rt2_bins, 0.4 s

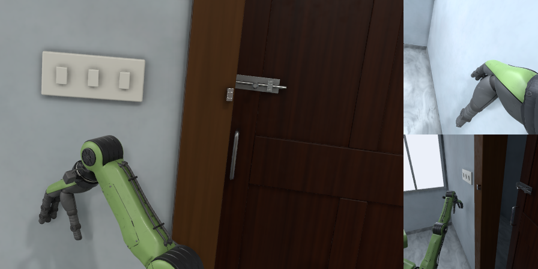R 632 -113 881, 0 0 -100, 100 0 0, 96, tips 15 -12 123, 21 106 124, 4 106 125, -13 107 122. Camera -209 568 1369, 56 -80 -23, -80 -59 10

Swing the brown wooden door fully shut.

0 121 125 154 132 111 125 46 128 138 129 128 117 129 128 118 128 128 118 128
